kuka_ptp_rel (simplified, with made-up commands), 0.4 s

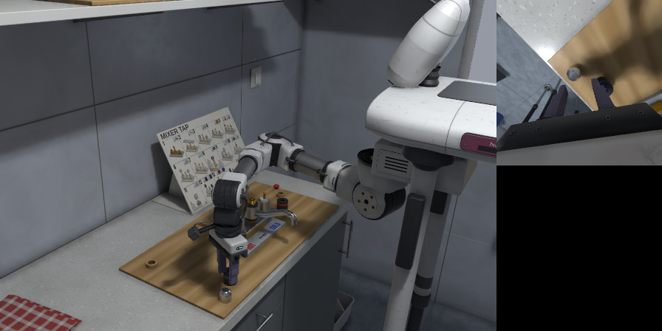R joints 15 94 -85 124 -84 92 44, 508 292 79, 0 -1 -100, 91 -42 0, 46. Torso joints 599. Base. Camera -73 1123 801, 50 -78 -39, -84 -55 3

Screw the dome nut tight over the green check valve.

PTP_REL {A1 -1.94, A2 -0.56, A3 -1.26, A4 -0.85, A5 -1.14, A6 -0.71, A7 -1.87}
